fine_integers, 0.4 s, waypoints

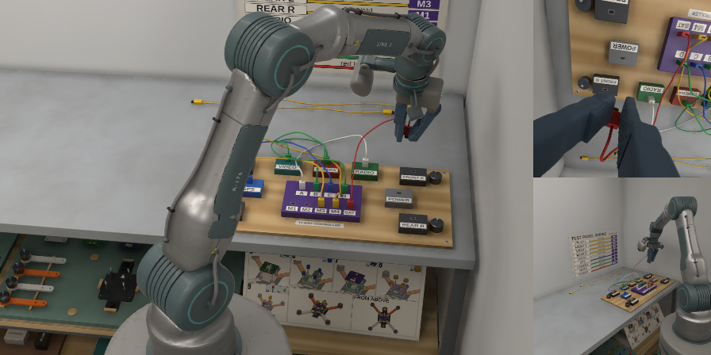R 328 -502 941, 15 -3 -99, 51 86 5, 10. Base. Camera -898 60 1964, 74 -16 -65, -24 -97 -3
32794,-50182,94067,7957,28760,162,1027,0,0,0

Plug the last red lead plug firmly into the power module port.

28566,-49390,88078,3744,28765,317,0,-11,-27,-1
